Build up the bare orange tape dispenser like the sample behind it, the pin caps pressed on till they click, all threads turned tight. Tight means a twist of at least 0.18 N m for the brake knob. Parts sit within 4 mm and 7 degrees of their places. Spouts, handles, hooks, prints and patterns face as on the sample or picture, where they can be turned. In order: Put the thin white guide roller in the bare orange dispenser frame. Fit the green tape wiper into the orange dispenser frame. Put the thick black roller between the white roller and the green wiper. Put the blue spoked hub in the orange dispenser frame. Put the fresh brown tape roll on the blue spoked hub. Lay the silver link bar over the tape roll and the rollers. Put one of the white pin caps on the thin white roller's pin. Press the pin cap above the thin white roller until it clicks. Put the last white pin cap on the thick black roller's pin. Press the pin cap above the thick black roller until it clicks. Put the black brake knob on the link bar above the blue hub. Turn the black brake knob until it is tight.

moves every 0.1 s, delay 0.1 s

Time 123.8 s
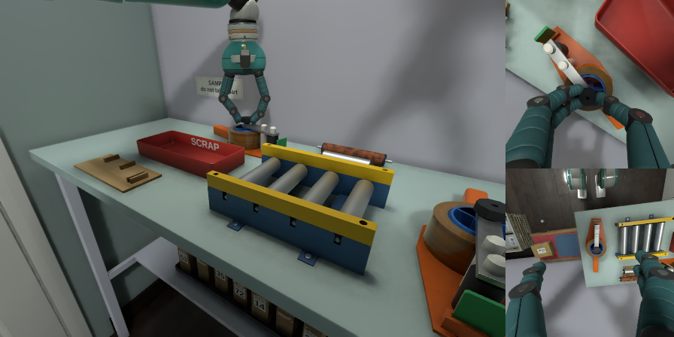C525 R554482285500600500420500560126t500425646i512574647m488574647e609436235 L497532383502600500400502498017t500516645i512483646m488483647e434473341

hold
L500502500500524500500t500484493i500513495m500514495
L500503501500548500500
L501503501500556500500e503497501
L501503501500556500500
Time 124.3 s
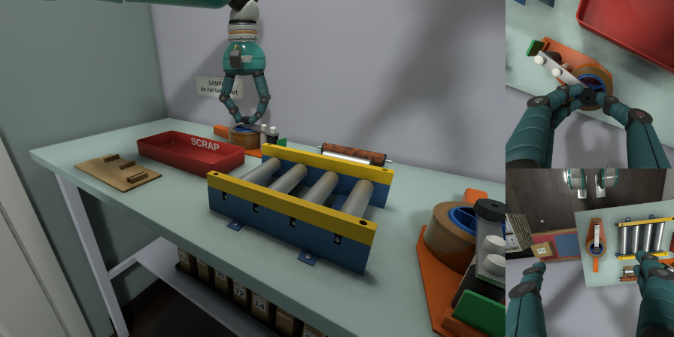C525 R554482285500600500420500560126t500425646i512574647m488574647e609436235 L497532383501600499409502542016t500516645i512483646m488484646e434472341

L501503501500557500500
L501503500500557500500
L501503500500557500500
L501503500500557500500
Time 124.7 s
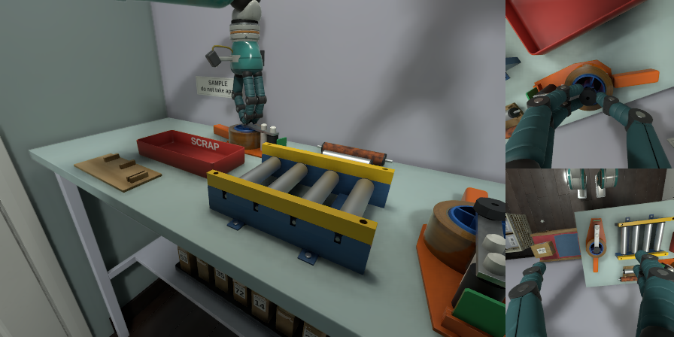C525 R554481285500600500420500560126t500425646i512574647m488574647e609435235 L497532384500600499472501596016t500516645i512483646m488484646e436472342

L501503500500557500500
L501503499500557500500
L501503499500557500500
L501503499500557500500
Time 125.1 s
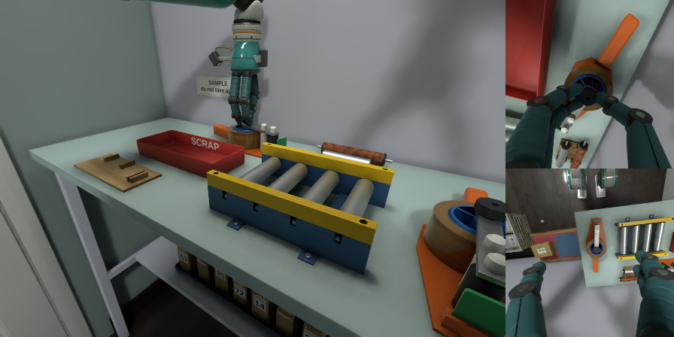C525 R554481285500600500420500560126t500425646i512574647m488574647e609435235 L498532383499600499563501578016t500516645i512483646m488484646e437472342

L501503498500557500500
L501503498500557500500
L500503498500558500500
L500503498500558499500
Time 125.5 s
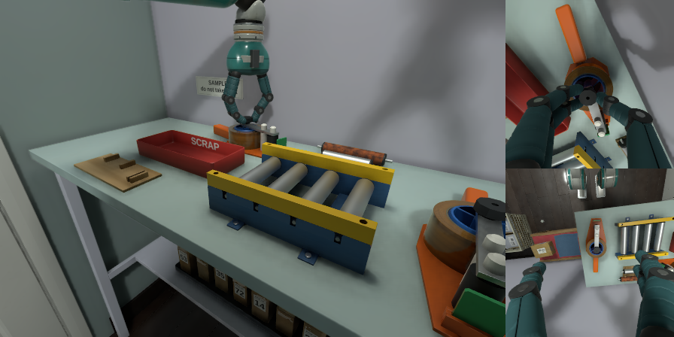C525 R554481285500600500420500560126t500425646i512574647m488574647e609435235 L498532383498600501600502504016t500516645i512483646m488484646e436472342

L500503498500557499500
L499503498500557500500
L499503498500557500500e498496500
L499503499500557500500
